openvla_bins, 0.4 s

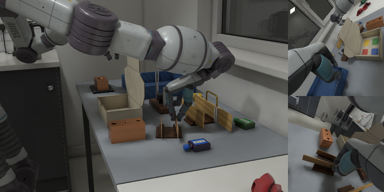R 112 70 1152, -9 95 29, -97 -16 20, 0, tips 21 47 153, 25 64 155, 9 55 80. L -143 -185 1495, 23 91 35, -85 2 52, 9, tips 22 -37 154, 24 -79 155, 8 -54 93. Base. Camera 440, -3 -96 -27

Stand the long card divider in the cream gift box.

123 97 117 128 159 137 1 128 128 128 128 128 128 128 129 127 128 128 128 128 128 128 20 128 128 128 128 128 128 128 128 128 128 128 128
